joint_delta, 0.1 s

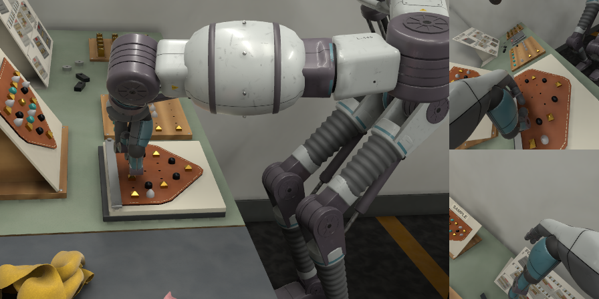R joints 109 36 -39 104 54 -111 43, 773 -186 1200, 0 0 -100, 100 0 0, 119, tips 21 -14 152, 30 130 154, 6 130 155. L joints 102 60 -78 85 114 -74 -77, 726 348 820, 1 5 -100, 10 99 5, 2, tips 24 -41 133, 27 -71 135, 9 -56 79. Torso joints 375. Camera 1036 1355 1357, -40 -82 -42, -91 41 8

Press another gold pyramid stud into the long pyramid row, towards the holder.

L502512506564489513552506t500504500i499493500m500500507
